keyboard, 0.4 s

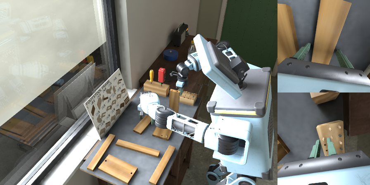R 270 1148 1425, 1 100 0, 44 0 90, 22. L 11 1211 1213, -1 100 0, -83 -1 56, 87. Base. Camera 2078, -2 62 78, 100 4 0

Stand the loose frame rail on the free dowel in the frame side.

L> f3 x40
